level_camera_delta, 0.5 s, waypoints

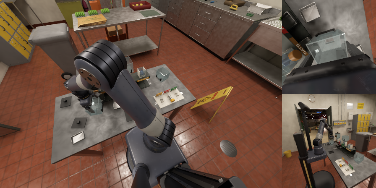R -334 590 305, 0 100 0, 20 0 -98, 100. Base. Head -24 56. Camera 751, 0 83 56, 100 0 0

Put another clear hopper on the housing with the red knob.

R589376566497557496496
